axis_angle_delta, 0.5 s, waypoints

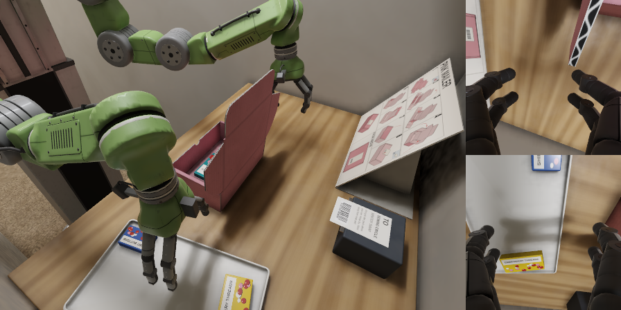R 586 -126 895, 9 3 -100, -24 97 1, 126, tips 18 -73 147, 18 73 147, -18 73 147, -18 -73 147. L 601 377 932, 24 5 -97, -96 -15 -25, 73, tips 18 44 146, 18 -45 146, -18 -44 147, -18 44 146. Base. Camera 771 -270 1318, -36 64 -68, 86 51 3

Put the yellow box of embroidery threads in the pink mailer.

right position: 12.9 -2.3 -3.5; rotation: 0.07 -0.51 0.86 6.6; thumb: 0.0 0.0 0.0; index: 0.0 0.0 0.0; middle: 0.0 0.0 0.0; ring: 0.0 0.0 0.0
left position: -0.1 0.0 0.0; thumb: 0.0 0.0 0.0; middle: 0.0 0.0 0.0; ring: 0.0 0.0 0.0
base: 0.0 0.0 0.0
